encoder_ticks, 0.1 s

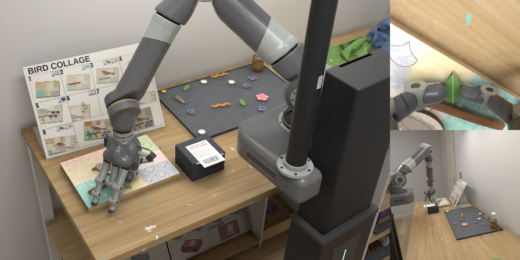R joints -25 49 32 111 -52 36 -39, 360 406 29, -2 5 -100, -43 90 6, 15, tips 0 -23 157, 30 106 171, 0 15 160, -30 106 171. Torso joints 850. Base. Camera -720 960 1136, 64 -48 -60, -58 -81 3
1762,2600,2416,3315,1451,2458,1609,15,0,-23,157,30,106,171,0,15,160,-30,106,171,850,0,0,2048

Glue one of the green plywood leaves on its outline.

1759,2603,2414,3313,1450,2460,1609,23,0,-26,157,30,106,171,0,20,160,-30,106,171,849,0,0,2048
